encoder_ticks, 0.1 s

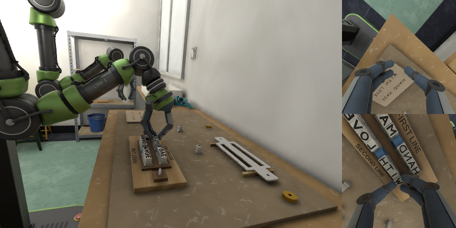R joints -10 2 120 -22 -92 -148, 488 -186 861, -5 2 -100, -88 48 5, 7, tips 0 -13 145, 12 13 147, -12 9 145. L joints 6 -9 138 -17 -92 -158, 407 289 896, 0 -1 -100, 83 56 0, 21, tips 0 20 146, 12 -19 147, -12 -18 147. Torso joints 569. Base. Camera 380 -706 1080, 28 92 -27, 96 -27 7
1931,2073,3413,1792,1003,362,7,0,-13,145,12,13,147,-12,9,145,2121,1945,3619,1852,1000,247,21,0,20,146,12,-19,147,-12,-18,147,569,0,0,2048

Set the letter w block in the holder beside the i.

1932,2071,3412,1797,1009,356,0,0,-11,144,12,9,145,-12,9,146,2121,1945,3619,1852,1000,247,21,0,19,146,12,-19,147,-12,-19,147,569,0,0,2048
